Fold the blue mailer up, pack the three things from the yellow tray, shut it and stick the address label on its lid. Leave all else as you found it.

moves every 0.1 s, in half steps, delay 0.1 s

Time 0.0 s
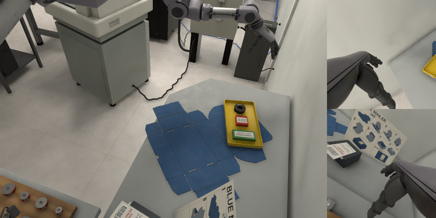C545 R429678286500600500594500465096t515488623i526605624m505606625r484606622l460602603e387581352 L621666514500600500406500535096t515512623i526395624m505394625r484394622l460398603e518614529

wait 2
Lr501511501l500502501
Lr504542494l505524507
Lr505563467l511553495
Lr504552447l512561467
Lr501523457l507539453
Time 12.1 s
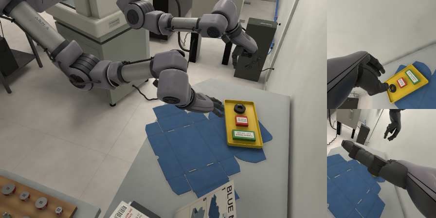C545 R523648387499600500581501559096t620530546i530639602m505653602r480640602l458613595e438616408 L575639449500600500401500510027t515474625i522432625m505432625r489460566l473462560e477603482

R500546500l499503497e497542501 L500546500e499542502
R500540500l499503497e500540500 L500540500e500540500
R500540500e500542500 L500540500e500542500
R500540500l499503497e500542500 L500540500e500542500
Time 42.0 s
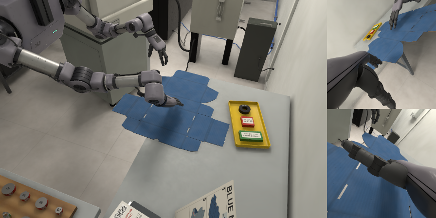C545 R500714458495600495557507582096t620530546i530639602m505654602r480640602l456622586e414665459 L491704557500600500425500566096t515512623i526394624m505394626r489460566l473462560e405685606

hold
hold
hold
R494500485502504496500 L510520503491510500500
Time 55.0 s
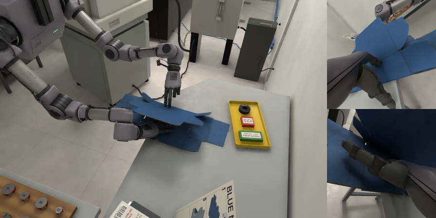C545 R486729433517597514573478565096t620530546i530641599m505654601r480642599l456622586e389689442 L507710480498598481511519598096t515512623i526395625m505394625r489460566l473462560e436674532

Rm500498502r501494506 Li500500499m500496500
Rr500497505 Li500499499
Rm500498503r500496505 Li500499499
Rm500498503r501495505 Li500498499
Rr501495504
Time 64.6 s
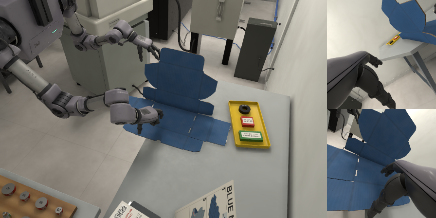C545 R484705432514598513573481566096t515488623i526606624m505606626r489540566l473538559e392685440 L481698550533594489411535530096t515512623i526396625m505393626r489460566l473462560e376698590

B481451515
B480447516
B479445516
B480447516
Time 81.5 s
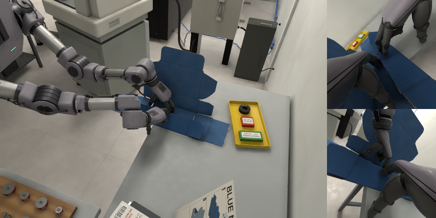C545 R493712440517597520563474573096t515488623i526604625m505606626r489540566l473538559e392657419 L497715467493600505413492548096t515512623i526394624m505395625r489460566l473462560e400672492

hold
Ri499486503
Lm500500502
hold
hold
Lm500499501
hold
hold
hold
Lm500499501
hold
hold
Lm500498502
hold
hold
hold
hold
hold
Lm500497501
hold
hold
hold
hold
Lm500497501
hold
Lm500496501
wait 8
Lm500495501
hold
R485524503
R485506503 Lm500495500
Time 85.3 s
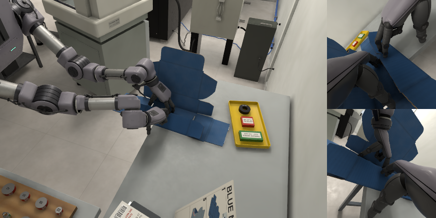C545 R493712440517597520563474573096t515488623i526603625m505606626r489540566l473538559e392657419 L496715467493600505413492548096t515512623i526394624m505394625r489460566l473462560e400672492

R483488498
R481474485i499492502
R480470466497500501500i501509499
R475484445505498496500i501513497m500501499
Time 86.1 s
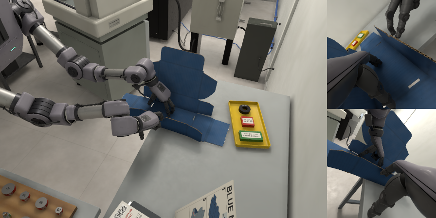C545 R486705426521595523563469572096t515489623i525600626m505607625r489540566l473538559e384670414 L496715467492600505413491548096t515512623i526394624m505391625r489460566l473462560e400672492

R497458494m500499500 L480448503m500503502
R502472501m500499500 L473426512m500504500
L460424519m500503499
L453422520
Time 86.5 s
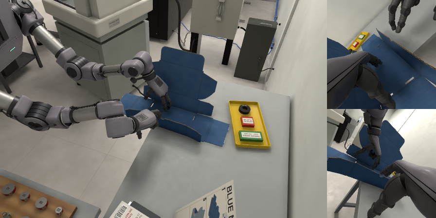C545 R485698423523594526562466571096t515488623i525601626m505606625r489540566l473538559e383671412 L491705468489599506413487548096t515512623i526394624m505391627r489460566l473462560e399673490

L457434515
L476460510
L494490503
hold
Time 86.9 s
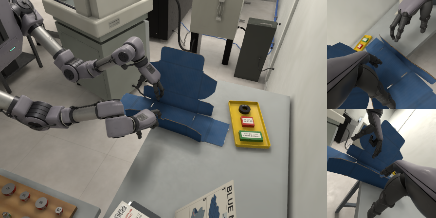C545 R484698423522594526562466571096t515488623i525601626m505606625r489540566l473538559e384671412 L483691472489599507413487548096t515512623i526394624m505393626r489460566l473462560e397674489

hold
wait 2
R502500501
hold
R503500499
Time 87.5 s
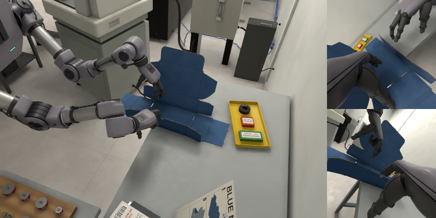C545 R484698424522594526562466571096t515488623i525601626m505606625r489540566l473538559e384670412 L483691472488599507413486548096t515512623i526394624m505393626r489460566l473462560e397674489

hold
R500502500
Rt500501500i500503499m500499500 L499500502
R494496485t500504501i500499499m500495500 L482488524498498495500
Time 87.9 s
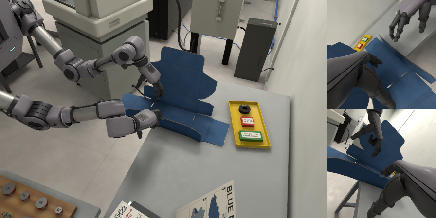C545 R485698423522594526562466571096t515488623i525601626m505606625r489540566l473538559e384670412 L483691472488599507413486548096t515512623i526394624m505393626r489460566l473462560e397674489

R488488464499500502500t500507501i500496499m500492500 L457472554499494486500
R483486447498502504500t500509501i499493499m500490500 L439462569499494481500
R482486438497502505500t500511501i499494499m500489500 L433458568500496479500
R482482429497502505500t500511500i499493499m500489500 L433450564501498473500
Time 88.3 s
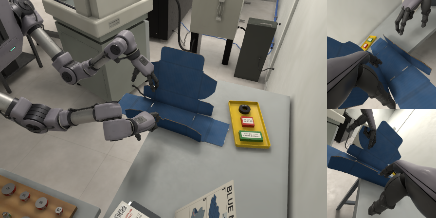C545 R482696417522594525563467571087t515495624i525595626m505598625r489540566l473538559e383671408 L475686481497600505411495545096t515512623i526394624m505393626r489460566l473462560e391681492

R480480420495500504500t500511500i499492500m500489500 L434446558500500470500
R475480411494500506500t500511500i499490500m500489500 L443448546503502470500
R474480406493502505500t500511500i499490500m500489500 L457450541504502468500
R472478405493502505500t500511500i499489500m500489500 L480456532504500468500
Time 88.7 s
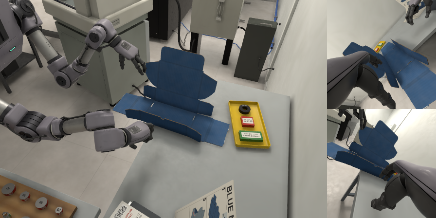C545 R477692399518596521564472571062t515508624i524586625m505585625r489540566l473538559e382670396 L462674494520598506412515545096t515512623i526394624m505393626r489460566l473462560e380689495

R471476407493500505500t500510500i499489500m500495500 L499462531506498469500
R470476409493500505500t500503500i500495500m500495500 L514470533506494469500
R468476409493502505500t500502500i500496500m500496500 L525480534505490471500
R466476408493502505500m500499500 L531492544502486471500
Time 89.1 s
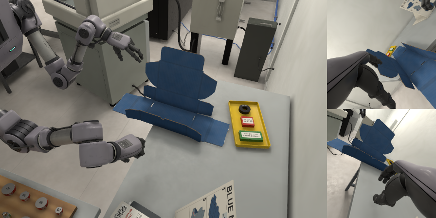C545 R471687378515598516566479572040t515519625i523573625m505575625r489540566l473538559e380667383 L462665501543590510418535544096t515512623i526394624m505393626r489460566l473462560e375693498

R465474410493502505500t500509498i500494499m500497499r500500499l500500499 L533502557500484470500
R462472411494502506500t500501500i500499500m500499500r500501500l500499500 L530512571498482470500
R460470414494502506500t500503500i500499500m500498500 L523522583497484469500
R456468417494504506500t500498501i500502501m500500501r500500501 L504528584493492471500
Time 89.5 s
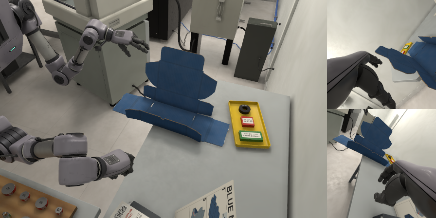C545 R463681358511599510568485572031t515524624i522569625m505571625r489540565l473538559e377661371 L469664514560578516422552535096t515512623i526394624m505393626r489460566l473462560e369699514

R456470421494504506500i500502500 L484530580489502474500
R460472431494504506500 L465530556485516481500
R467478448495504504500 L454526522482526490500
R475480459496502503500 L449522497482530499500
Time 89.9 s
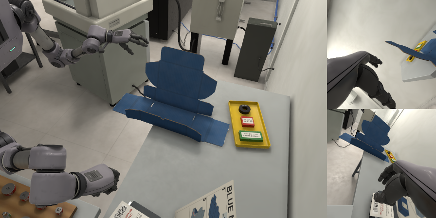C545 R453674340507600506570491571034t515522625i523572625m505572626r489540566l473537559e373655361 L467670530574567509434568531096t515512623i526394624m505393626r489460566l473462560e351696555

R481484469498502504500 L449520481484532509500
R486488476 L447520471484530516500
R487490482499502502500 L448520467483528518500
R486492483498502504500 L448522465485526519500
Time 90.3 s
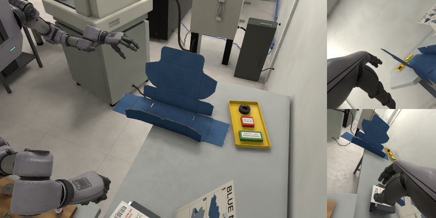C545 R448670333505600504572493569035t515522625i523572625m505572626r489540566l473537559e371652357 L455674526569570484438569537096t515512623i526394624m505393626r489460566l473462560e340678584

R490492485 L448520465487526520500
R494494490 L463514475490520515500
L487506491496508507500
hold
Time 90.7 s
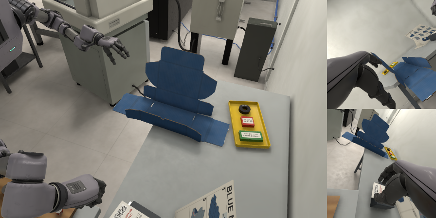C545 R446669330504600504572495569035t515522625i523572625m505572626r489540566l473537559e370651355 L444679518555576466436565541096t515512623i526394624m505393626r489460566l473462560e339662596

hold
hold
B502504506
B505514518
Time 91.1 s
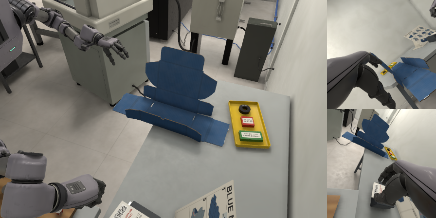C545 R446669330504600504572495569035t515522625i523572625m505572626r489540566l473537559e370651355 L444679518554576465436565542096t515512623i526394624m505393626r489460566l473462560e340662596

B509527534
B512537548
B514546560
B515550565
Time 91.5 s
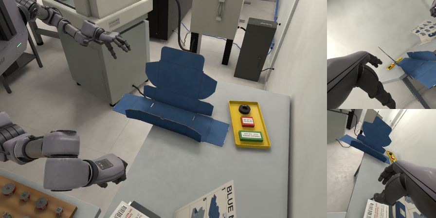C545 R464669351503600504565495575035t515522625i523572625m505571626r489540566l473537559e386651370 L445679538558576470432565535096t515512623i526394624m505393626r489460566l473462560e333662607

B515552567
B515550564
B513545558
B511537549
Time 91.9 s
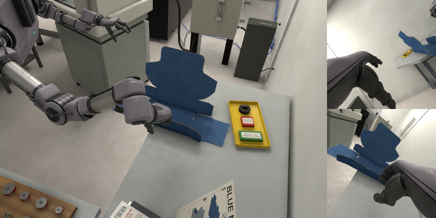C545 R496669404502600505549495587035t515522625i523572625m505571626r489540566l473537559e416651406 L439679584562576483427565521096t515512623i526394624m505393626r489460566l473462560e316662628

B508525534
B505513518
hold
hold
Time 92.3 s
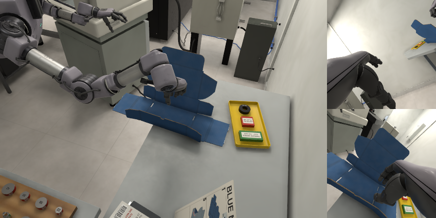C545 R508669436502600505539495592035t515522625i523572625m505571626r489540566l473537559e429651429 L432679608564576490425565513096t515512623i526394624m505393626r489460566l473462560e305662638

hold
hold
hold
hold
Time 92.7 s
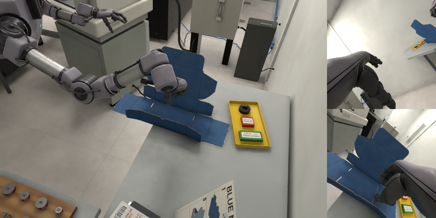C545 R508669435502600505539495592035t515522625i523572625m505571626r489540566l473537559e428651428 L432679607564576490425565513096t515512623i526394624m505393626r489460566l473462560e305662637

hold
R501532498
R501564498
R499578497
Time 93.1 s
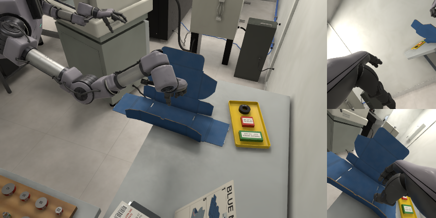C545 R508671435502600505539495592035t515522625i523572625m505571626r489540566l473537559e428652428 L432679607564576490425565513096t515512623i526394624m505393626r489460566l473462560e305662637

R498576495
R498576495500502500500
R496568495
R496542498
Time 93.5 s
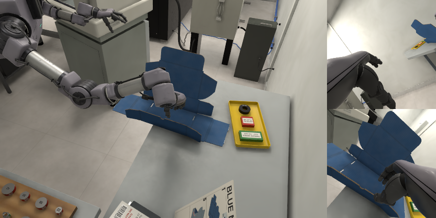C545 R508688434502600505540495592035t515522625i523572625m505571626r489540566l473537559e425658428 L432679607564576490425565513096t515512623i526394624m505393626r489460566l473462560e305662637

R498514499
hold
hold
hold
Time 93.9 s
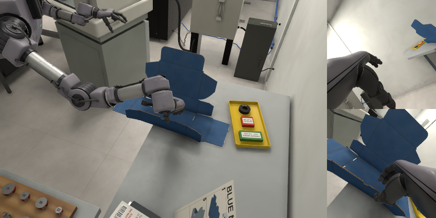C545 R507694434502600505540495592035t515522625i523572625m505571626r489540566l473537559e424660428 L432679607564576490425565513096t515512623i526394624m505393626r489460566l473462560e305662637

hold
R501498498
hold
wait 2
R500522500
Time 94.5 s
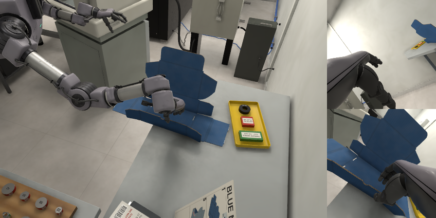C545 R507694434502600505540495592035t515522625i523572625m505571626r489540566l473537559e424660428 L432679607564576490425565513096t515512623i526394624m505393626r489460566l473462560e305662637

R498546499501502498500
R499560502
R501556503
R501532503
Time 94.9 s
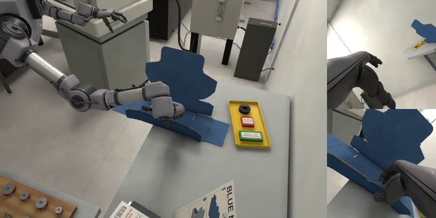C545 R507702434502600505541494591035t515522625i523572625m505571626r489540566l473537559e422662429 L432679607564576490425565513096t515512623i526394624m505393626r489460566l473462560e305662637

hold
R501500498
hold
hold
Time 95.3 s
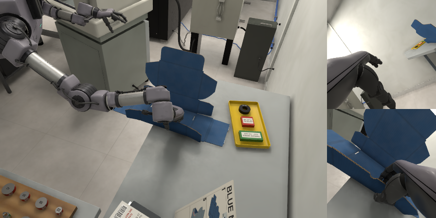C545 R507706434503600505541494591035t515522625i523572625m505571626r489540566l473537559e422662430 L432679607564576490425565513096t515512623i526394624m505393626r489460566l473462560e305662637

Rt500503500i500499500m500498500
Rt500506500i500495500m500494500
hold
Rt500505500i500495500m500494500
Rt500505500i500495500m500494500
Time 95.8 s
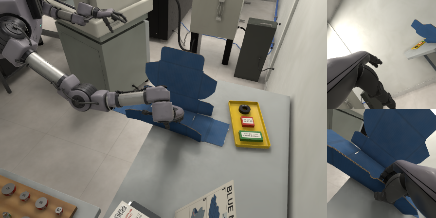C545 R508706434503600505541494591026t515527625i522568625m505567626r489540566l473537559e422662430 L432679607564576490425565513096t515512623i526394624m505393626r489460566l473462560e305662637

Ri500495500m500494500
Rt500504500i500495500m500494500
Rt500505500i500495500m500494500
Rt500505500i500495500m500494500
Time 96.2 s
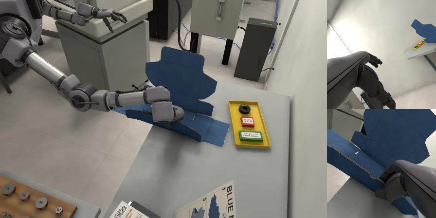C545 R508706434503600505541494591015t515532625i522563625m505560626r489540566l473537559e422662430 L432679607564576490425565513096t515512623i526394624m505393626r489460566l473462560e305662637

Rt500505500i500495500m500494500
Rt500505500i500495500m500494499
Rt500505500i500495500
Rt500501500i499495500m500499499
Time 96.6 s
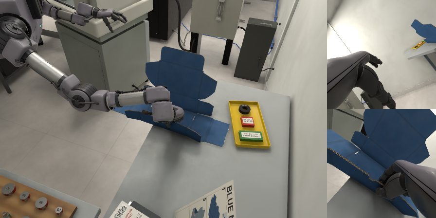C545 R508706434503600505541494591003t515537625i521557625m505553626r489540566l473537559e422662430 L432679607564576490425565513096t515512623i526394624m505393626r489460566l473462560e305662637

Rt500507498i500497499m500496498
Rt502518493i499493497m500490495r500500497l500501498
Rt503528487i499489494m500485492l500500497
Rt504529486i499488494m500485491r500500497
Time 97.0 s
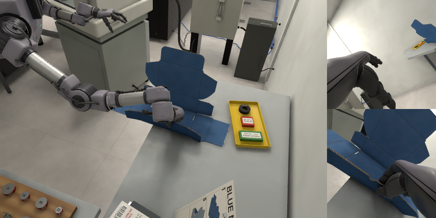C545 R507706434503600505540494591000t515539625i521553625m505553626r489540566l473537559e422662430 L432679607564576490425565513096t515512623i526394624m505393626r489460566l473462560e305662637

Rt504529486i499487494m500484491r500500497l500500498
Rr500500497l500500498
Rr500500497l500500498
R500500500r500500497l500500498
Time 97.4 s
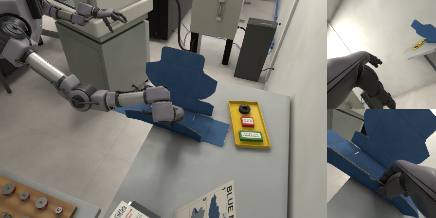C545 R508706434503600505540494591000t515540624i521552625m505552625r489540562l473537556e422662430 L432679607564576490425565513096t515512623i526394624m505393626r489460566l473462560e305662637

hold
R496500498499502502500r500501497l500501498
R476500489499514502500
R453498481500526500500
